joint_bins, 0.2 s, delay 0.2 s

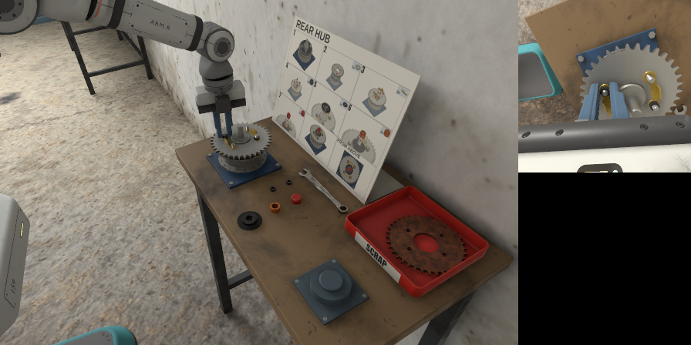R joints -14 41 80 0 59 -71, 670 154 96, 0 0 -100, 100 -9 0, 14. Torso joints 483. Base. Camera 498 -594 605, 25 72 -65, 93 -36 -4

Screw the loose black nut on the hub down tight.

128 129 127 128 129 219 20 128 128 128 128
